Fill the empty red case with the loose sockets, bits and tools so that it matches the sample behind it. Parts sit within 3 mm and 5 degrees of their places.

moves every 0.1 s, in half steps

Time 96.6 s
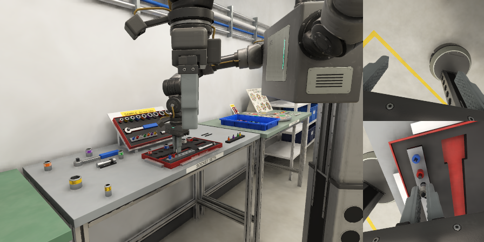C511 R495580495500600500426500568011e517483544 L506515341500600500509500600110e554437307

hold
R501502501
R501506501
R501512501
R500516500
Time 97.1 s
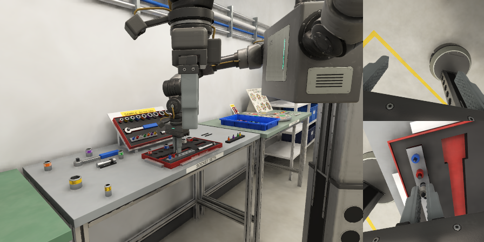C511 R495581495500600500426500568011e518484544 L506515341500600500509500600110e554437307

R500518500
R500516500500502500510
R501510499
hold
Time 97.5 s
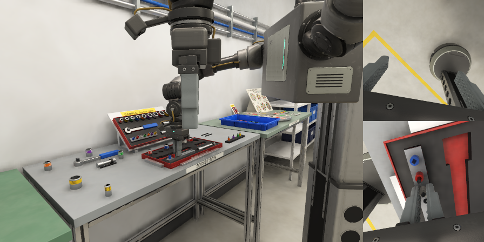C511 R496585495500600500427500568017e518487543 L505515341500600500509500600110e554437307

R500500500
R500498500
R500484500e497484500
R503466503e497470506
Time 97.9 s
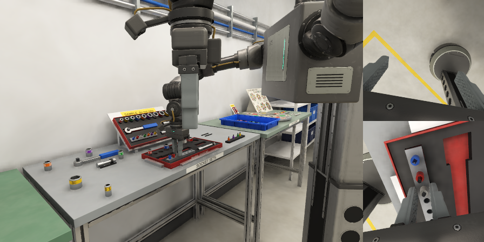C511 R496584495500600500427500568021e518486543 L506515341500600500509500600110e554437307

R518446519
R537440537499500499505
R557458559
R573484574
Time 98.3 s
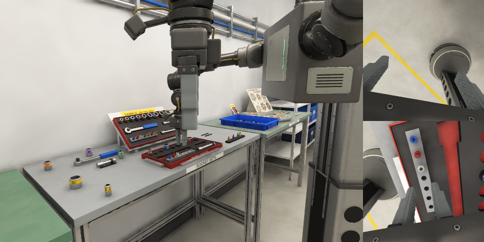C511 R502573502500600500427500568026e521478554 L505516341500600500509500600110e554437307

R581500583
R581502583e551498586
R580500582e556494582
R580498579
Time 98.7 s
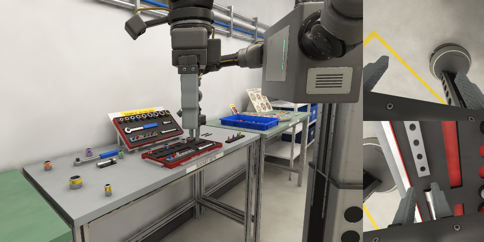C511 R519573519500600500427500568026e531478572 L505515341500600500509500600110e554437307

R580500582
R581502583
R580500582
R580500582
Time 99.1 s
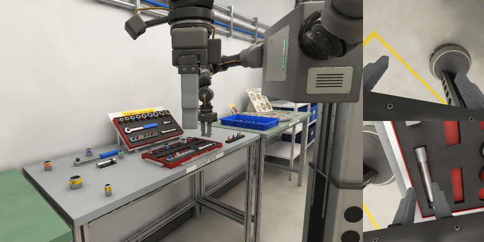C511 R535573535500600499427500568026e548478589 L506515341500600500509500600110e554437307

R580500582
R581500580e615496563
R581500580e622490557
R578500580501498501500
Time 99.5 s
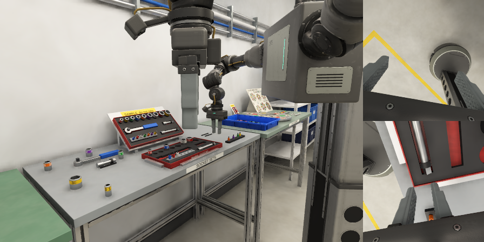C511 R552573552500600500427500568026e572477603 L506515341500600500509500600110e554437307

R580500582
R581500583
R581500580
R581500580
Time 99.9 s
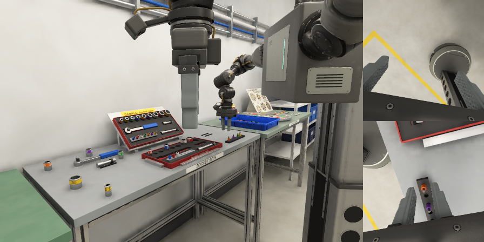C511 R569573569500600500426500568026e604476610 L506515341500600500509500600110e554437307

R578500580
R577502579e641494480
R573510577
R565520568
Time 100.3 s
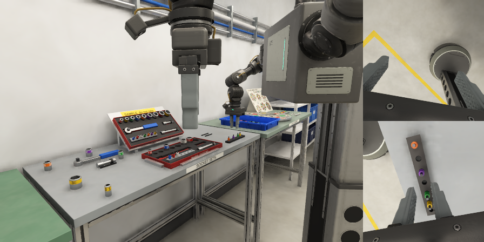C511 R584574585500600500426500568026e633474606 L506515341500600500509500600110e554437307

R545528546
R522532521
R504522504
hold
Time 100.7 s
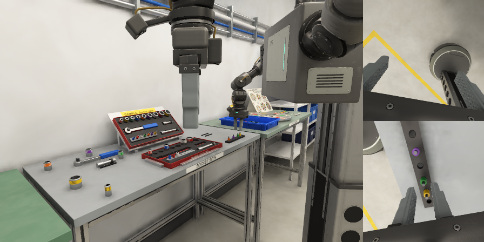C511 R591580591500600500426500568026e638474605 L506515341500600500509500600110e555437307

hold
hold
R501500501
R500504500
